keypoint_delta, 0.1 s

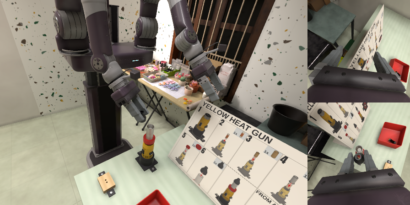R -8 328 445, 63 73 -25, -36 0 -93, 33. L 263 238 507, 62 70 -36, -51 1 -86, 94. Base. Camera 1363, 5 52 85, 99 -10 0

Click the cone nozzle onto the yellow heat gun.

R524503489489501470512501531 L500500500500500500500500500 B500500500
